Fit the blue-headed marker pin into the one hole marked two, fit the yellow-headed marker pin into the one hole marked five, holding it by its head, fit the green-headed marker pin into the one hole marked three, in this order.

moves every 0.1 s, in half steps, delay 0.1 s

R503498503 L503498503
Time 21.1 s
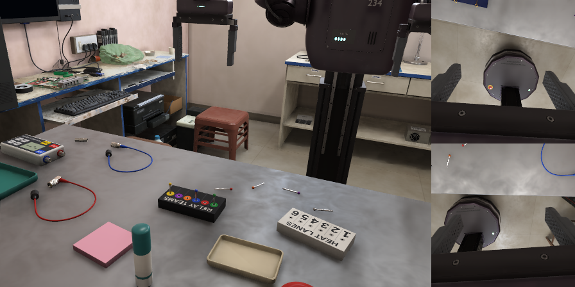C523 R496536444500600500405500530110e504459519 L604534412500600500405500530110e666454457

R501498502
R499496504498502500500 L502500500
R496494507499504498500 L502500500
R493492511497506495500
R488490513495508495500
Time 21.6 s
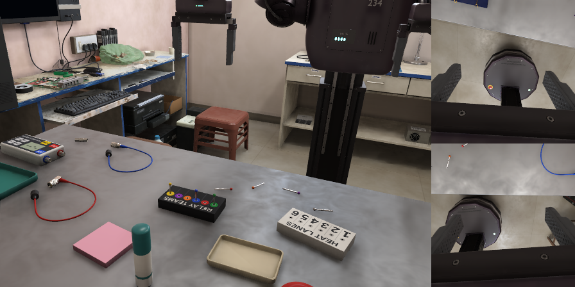C523 R495535445501600500405501531110e503459520 L604534412500600500405500530110e666454457

R485490519496510493500
R482488522494510490500e490504524
R479486526493512488500e487504534
R476486531491516487500e482510539
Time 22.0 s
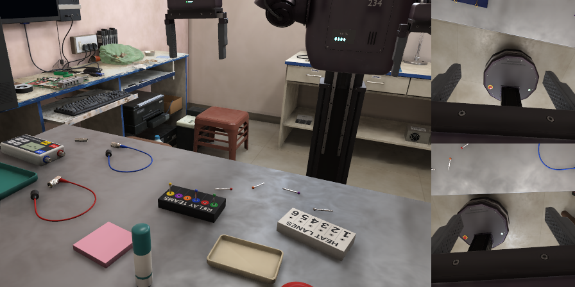C523 R491533448507600495408508538110e500460526 L604534412500600500405500530110e666454457

R471486534489520485500e478514544
R466486537488520482500e479518548
R461488538488522484500e481520551
R459492539488522484500e483524551
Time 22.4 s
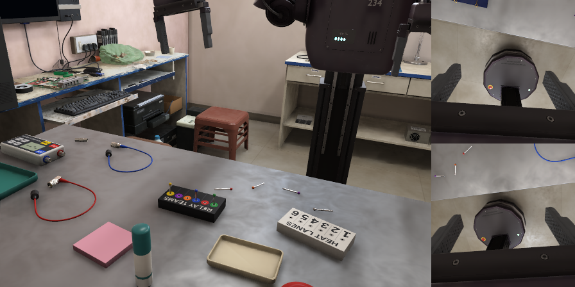C523 R484530455518597486416522549110e495463538 L604534412500600500405500530110e666454457

R459494539488522484500e485526552
R457500540486522484500e485528550
R455506538486522484500e488532548
R458512537488522484500e487536542
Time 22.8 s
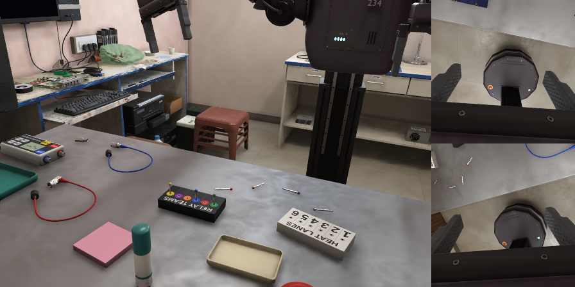C523 R475530462525593474427536559110e491470551 L604534412500600500405500530110e666454457

R460518535488522482500e488540540
R467526531486520482500e489544536
R475532525487518480500e490548532
R484536514487516480500e488554524
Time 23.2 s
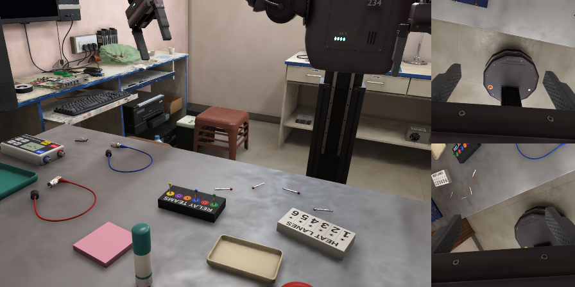C523 R465533470532586459444552565110e488479562 L604534412500600500405500530110e666454456

R494542507487514478500e487558517
R505548497488510476500e487560509
R514548485488506476500e486564498
R523548473489504479500e486566490
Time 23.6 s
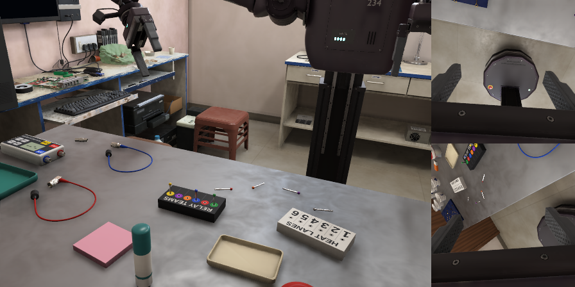C523 R462544472542573446464568564110e486492566 L604534412500600500405500530110e666454456

R535546461489500479500e487562480
R545542454491496479500e489558470
R553536446490494481500e489556464
R561530439492492483500e491552456
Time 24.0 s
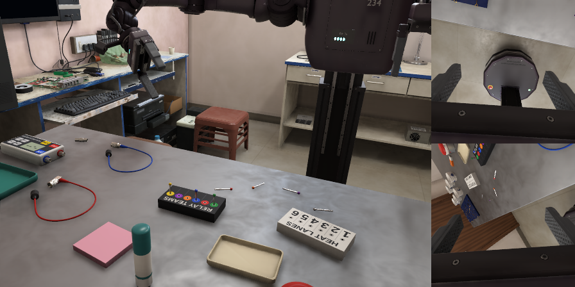C523 R467553464551562440475577558110e483505563 L604534412500600500405500530110e666454456

R567520431491488485500e492542444
R572516428492484490500e492532434
R573514426493482496500e498524429
R573514426491480504500e498514427
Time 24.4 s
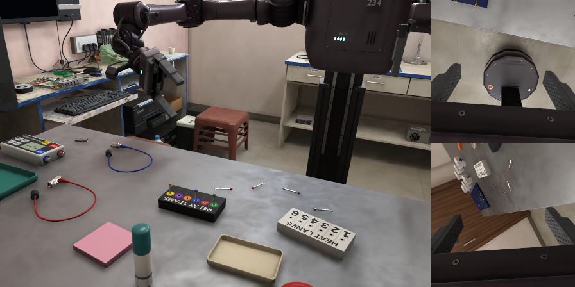C523 R482560448565550443481584551110e482514552 L604534412500600500405500530110e666454456

R568516427487478511500e501504426
R564520428483476518500e502498422
R555522432481474526500e508492421
R546524435479474534500e511486426
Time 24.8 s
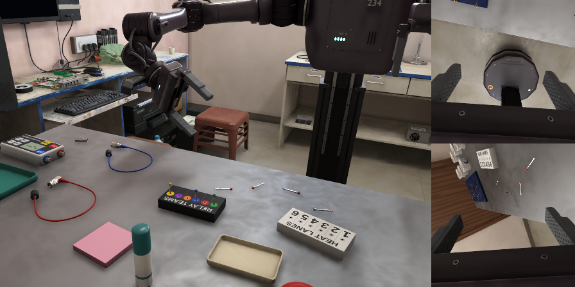C523 R495564433570549449469586541110e482515536 L604534412500600500405500530110e666454457

R536522439476474537500e511478433
R529518445476474537500e512474437
R519514449477474540500e519470441
R511510451479474542500e519466441
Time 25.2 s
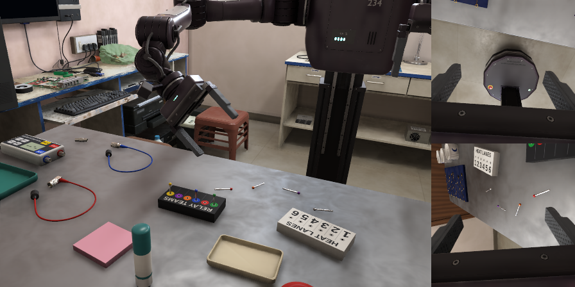C523 R504569418567559455442580517110e484511522 L604534412500600500405500530110e666454457

R503502455479476540500e524468448
R496496460480476538500e523466452
R491492463482478539500e524464457
R486488465482480539500e522466464
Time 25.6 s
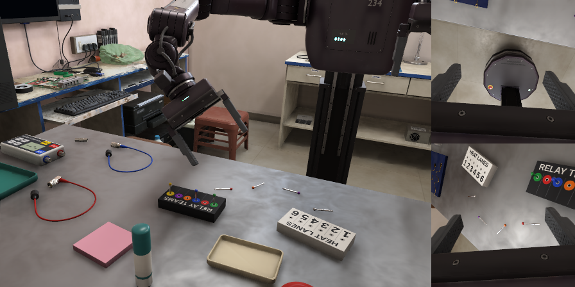C523 R505571406555571456418556488110e488503512 L604534412500600500405500530110e666454457

R484482467483480535500e523464467
R481478470485482533500e525468467
R480476474488484530500e524470471
R481476479489486528500e520472478
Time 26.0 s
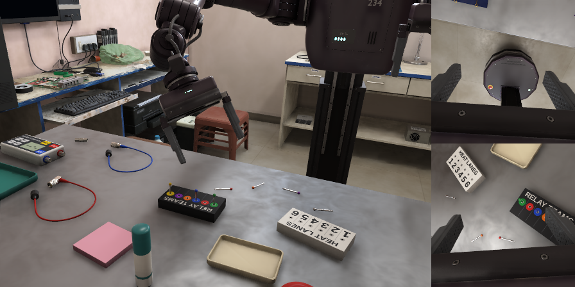C523 R501568398541579454410529469110e492495505 L604534412500600500405500530110e666454457

R482476481490488524500e520478478
R483478485493490521500e517482482
R485478488493492519500e514486487
R490482491494494515500e514488485
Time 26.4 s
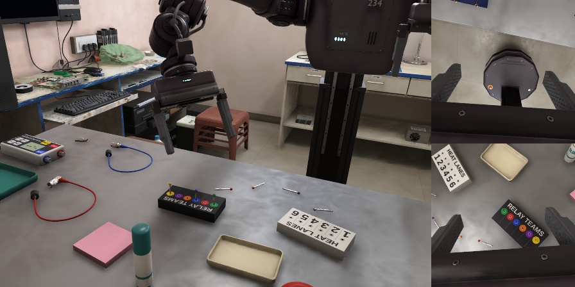C523 R496563394531582452410509458110e496489502 L604534412500600500405500530110e666454457

R495488495496496509500
R497492497499498506500
hold
hold
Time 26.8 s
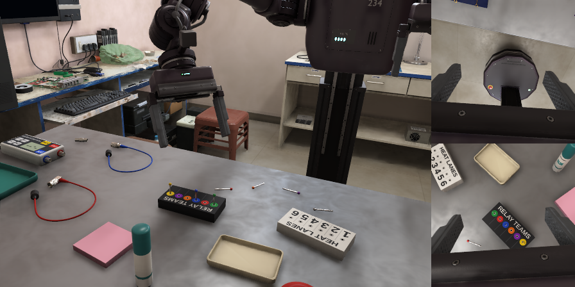C523 R494561392526583450411501455110e497486502 L604534412500600500405500530110e666454457

hold
R503496503
R503498503498500500460
R503506503498500500460
R503518503500500500460
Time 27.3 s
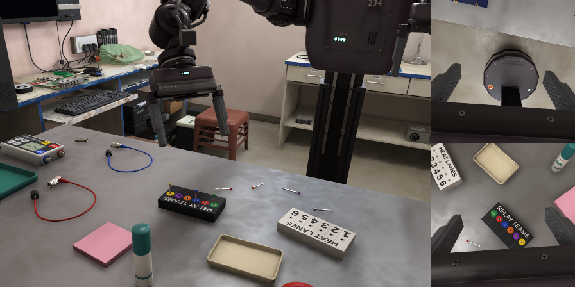C523 R494560392526583450411500455110e497486502 L604534412500600500405500530110e666454457

R504536501e499532487
R504554501500500502500e495548488
R503562505500500502460
R503558505500500500460
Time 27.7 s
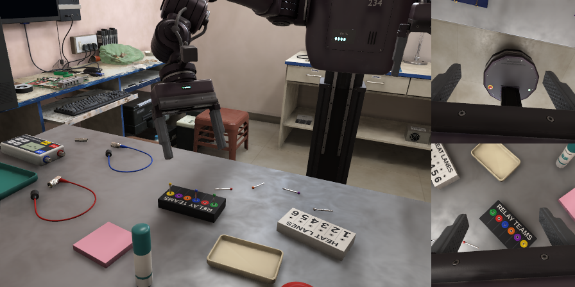C523 R494569392525583450411500455087e496492501 L604534412500600500405500530110e666454457

R503542503498500500460
R504526501498500501460
R503512503500500500460
R503504503500500500460
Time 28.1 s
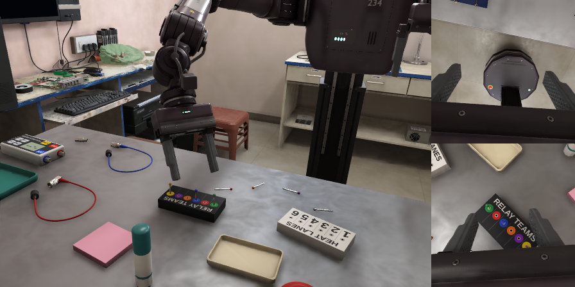C523 R494579392525583450411499455060e495498500 L604534412500600500405500530110e666454457

R503502503500500500472
hold
hold
hold
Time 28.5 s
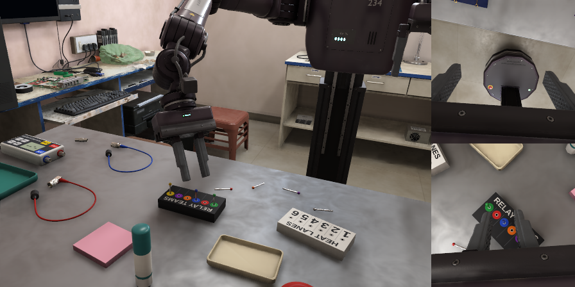C523 R494580392526583450411500455022e495499500 L604534412500600500405500530110e666454457

hold
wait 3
R503494503
R505494503
hold
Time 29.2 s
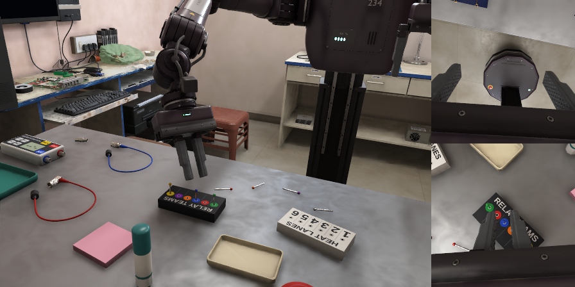C523 R494580392526583450411500455018e495498500 L604534412500600500405500530110e666454457

hold
R503506503
R503518503
R501528502
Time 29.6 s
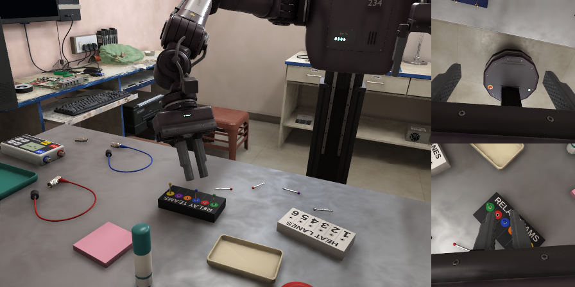C523 R495581392526583450411500455018e495499500 L604534412500600500405500530110e666454457

R501530502
R501524502
R503512503
R503506503
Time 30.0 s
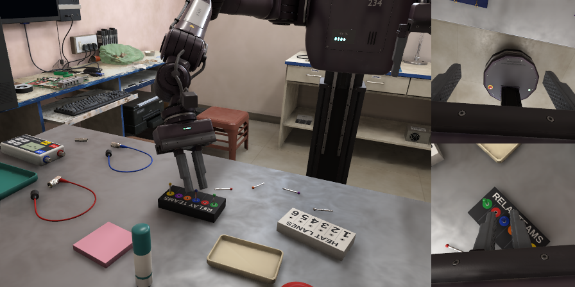C523 R494587392526583450411500455018e496502499 L604534412500600500405500530110e666454457

hold
hold
R501498502500500502482
hold
R503496503500500500500
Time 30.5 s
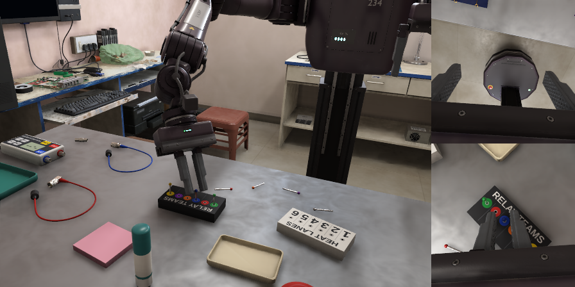C523 R495588392525583450411500455018e496503499 L604534412500600500405500530110e666454457

hold
hold
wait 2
R502498500
R502500500
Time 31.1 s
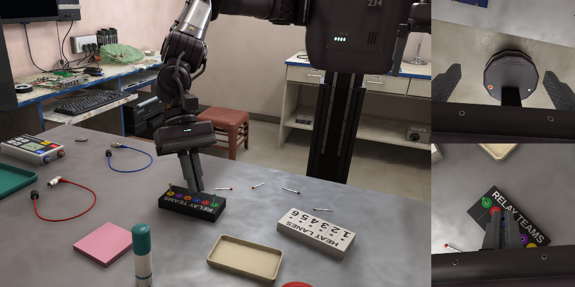C523 R495588392525583450411500455004e496503499 L604534412500600500405500530110e666454457

hold
hold
R503488503
R503474503
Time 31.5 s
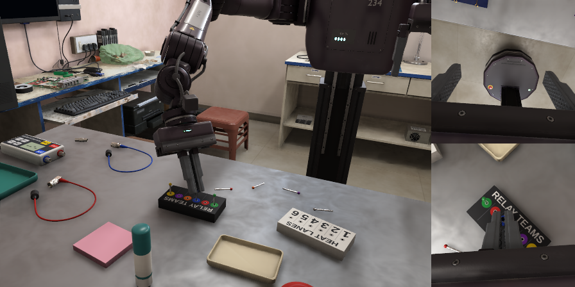C523 R495588392525583450411500454004e496503499 L604534412500600500405500530110e666454457

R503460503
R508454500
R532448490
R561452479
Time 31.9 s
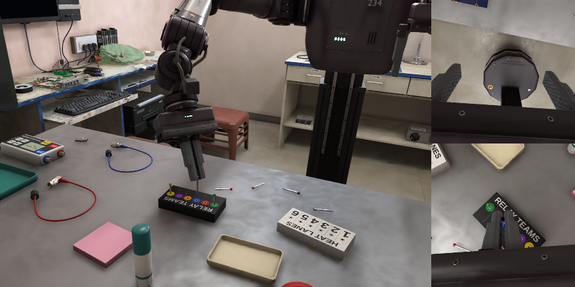C523 R495581392525583450411500455004e495499500 L604534412500600500405500530110e666454457

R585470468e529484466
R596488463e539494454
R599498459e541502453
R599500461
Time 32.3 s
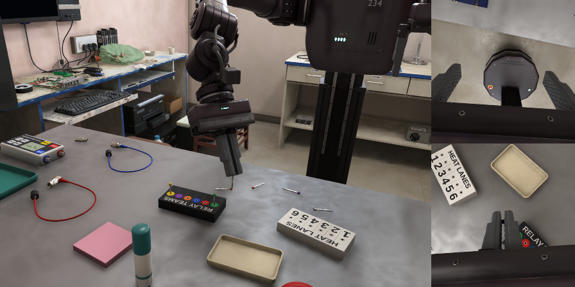C523 R514574384525583450411500455004e500495495 L604534412500600500405500530110e666454457

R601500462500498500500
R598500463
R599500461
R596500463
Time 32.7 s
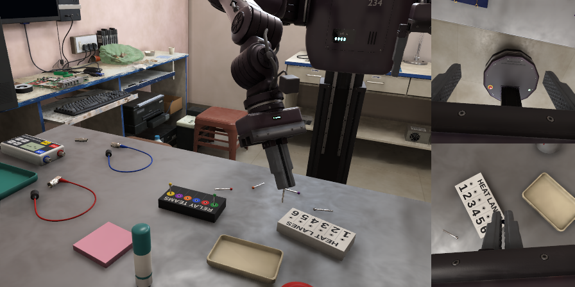C523 R536575375526583451411500454004e510497485 L604534412500600500405500530110e666454457

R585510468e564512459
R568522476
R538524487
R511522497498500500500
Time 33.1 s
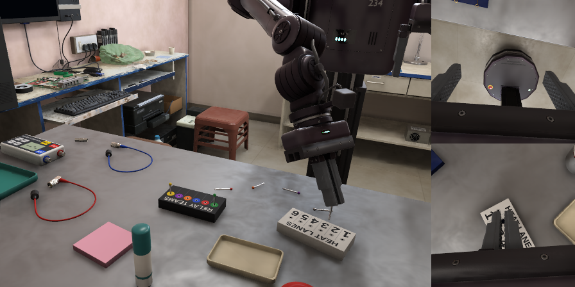C523 R553578368526583451411500454004e522499477 L604534412500600500405500530110e666454457

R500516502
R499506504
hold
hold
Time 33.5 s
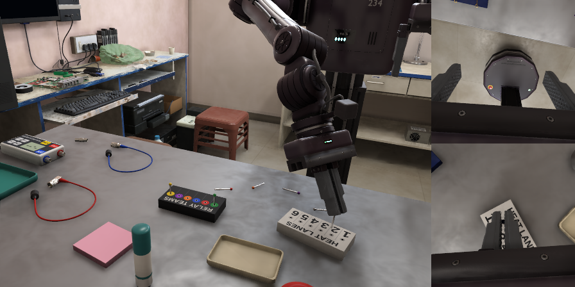C523 R553581368526583450411500454004e524502476 L604534412500600500405500530110e666454457

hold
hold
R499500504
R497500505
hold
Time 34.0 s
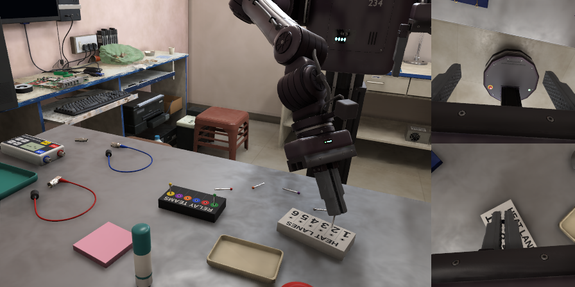C523 R553582368526583450411500454004e524502476 L604534412500600500405500530110e666454457

hold
hold
R501502502493500496500
R503506503484500492500
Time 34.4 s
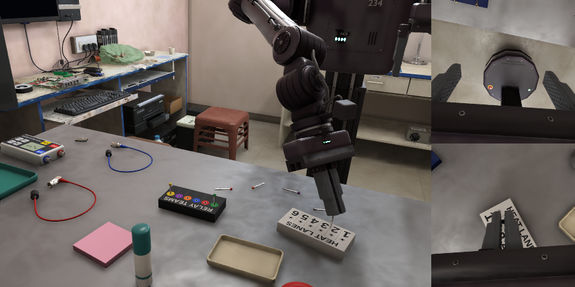C523 R553582368526583450411500454004e523502476 L604534412500600500405500530110e666454457

R501504502485500494500
R500500502491500496500
hold
R501498502498500500500
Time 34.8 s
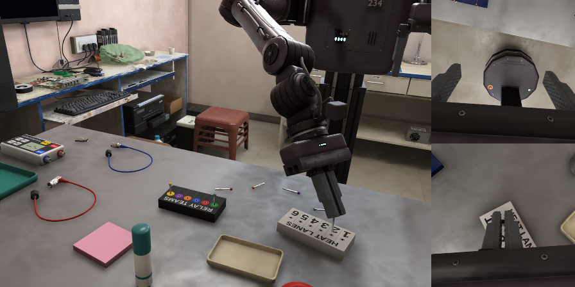C523 R553583368529577443411499454004e518505479 L604534412500600500405500530110e666454457

hold
hold
hold
R501500504
R501502504
